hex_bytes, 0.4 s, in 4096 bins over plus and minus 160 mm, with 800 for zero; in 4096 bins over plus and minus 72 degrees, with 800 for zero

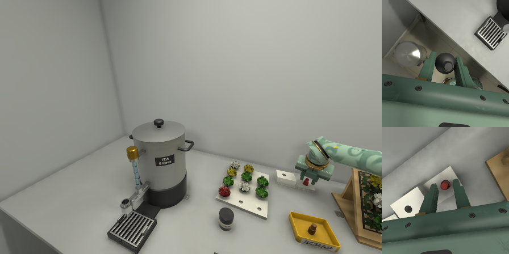R 518 471 516, 26 92 29, 73 1 -68, 30. L -389 280 157, -4 90 43, 100 0 8, 35. Base. Head -20 23. Camera 1269, 0 39 92, 100 0 0

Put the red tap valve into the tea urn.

8047FB800800800800FFF800800800800800800C85800800800800800
